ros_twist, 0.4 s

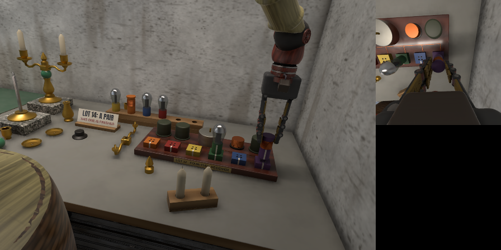R 586 -473 130, -2 -1 -100, -4 -100 1, 35. Camera -91 -339 423, 90 15 -40, 19 -98 8

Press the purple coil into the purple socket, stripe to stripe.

twist: {linear: {x: -0.004, y: 0.003, z: -0.049}, angular: {x: 0.00, y: 0.00, z: 0.00}}
gripper: {position: 0.028}
